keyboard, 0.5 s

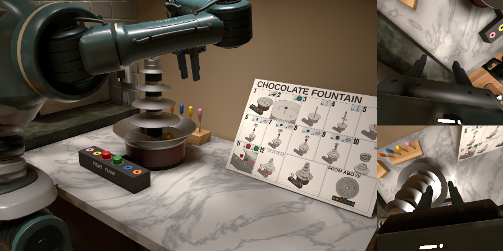R 6 199 1037, 14 98 14, 72 0 -70, 38. L -377 275 1257, 8 100 -2, -17 -1 -99, 64. Base. Camera 487, 0 32 95, 100 -1 0

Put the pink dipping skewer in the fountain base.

R> d34 f47 w98 i4 q10 l3
